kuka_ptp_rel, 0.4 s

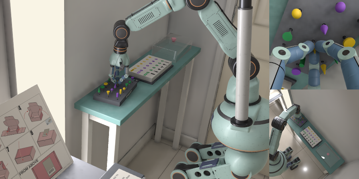R joints -27 27 90 -6 53 21, 464 236 54, 0 0 -100, 99 15 0, 3, tips 0 -9 147, 8 5 147, -8 5 147. Torso joints 157. Base. Camera -288 1576 872, 39 -78 -49, -87 -48 9

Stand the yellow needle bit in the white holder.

PTP_REL {A1 -0.23, A2 -2.29, A3 -1.19, A4 0.22, A5 3.46, A6 -0.22}
GRIP(0.0)
SET_thumb({thumb_x 0.0, thumb_y 0.9, thumb_z -3.0})
SET_index({index_x -3.0, index_y -1.9, index_z -3.9})
SET_middle({middle_x 2.9, middle_y -2.1, middle_z -3.8})
